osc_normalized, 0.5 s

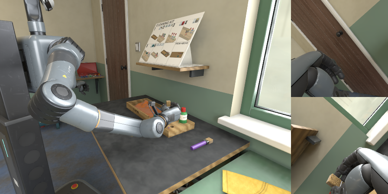R 374 -517 145, 79 61 0, 61 -79 3, 16, tips 17 29 123, 25 61 124, 6 61 124, -13 42 57. L 432 262 94, 47 18 -86, -81 -30 -50, 25, tips 17 -26 123, 25 -67 124, 6 -67 124, -14 -67 121. Camera -308 -841 417, 79 54 -29, 56 -83 -1

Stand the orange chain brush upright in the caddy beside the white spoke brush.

[0.001, 0.001, -0.027, 0.000, 0.000, 0.000, 0.98, 0.000, 0.000, 0.000, 0.000, 0.000, 0.000, 0.000, 0.000, 0.000, 0.000, 0.000, 0.000, 0.000, 0.000, 0.000, 0.000, 0.000, 0.000, 0.48, 0.000, 0.000, 0.000, 0.000, 0.000, 0.000, 0.000, 0.000, 0.000, 0.000, 0.000, 0.000]
